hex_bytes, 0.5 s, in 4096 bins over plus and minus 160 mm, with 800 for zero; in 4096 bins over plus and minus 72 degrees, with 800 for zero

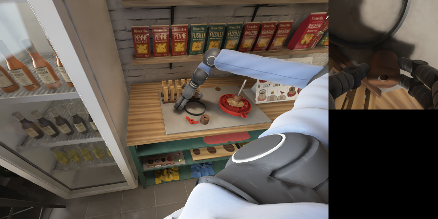R 103 582 680, -35 92 16, -42 0 -91, 44, tips 0 -34 176, 15 32 178, -15 33 178. Base. Camera 639, 0 68 73, 100 0 0

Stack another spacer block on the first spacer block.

92562E2BA8DE800A0ECF2800800800800800800800800800800800800
